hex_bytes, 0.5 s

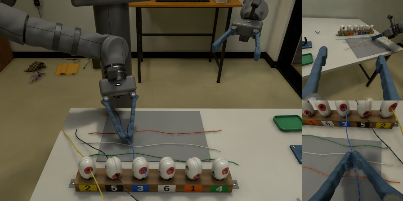R -71 490 534, 18 71 -68, -97 0 -26, 0. L 276 359 795, -46 27 -84, -88 0 48, 124. Camera 520, 0 57 82, 100 0 0

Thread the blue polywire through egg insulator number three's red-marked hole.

A487FF8E785B79979DFFF800800800800800800000
